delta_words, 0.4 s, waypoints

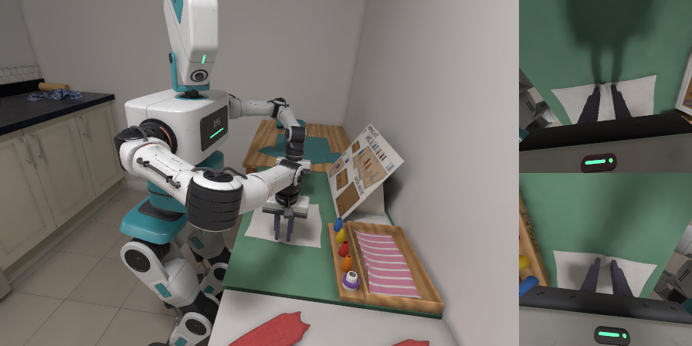R 102 562 678, 4 98 20, -98 0 18, 25. L 142 561 892, -4 98 -21, 98 0 -18, 26. Base. Camera 577, 2 45 89, 100 -5 0

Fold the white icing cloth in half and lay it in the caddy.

R down 1 close 18 L down 1 close 18 B500500500
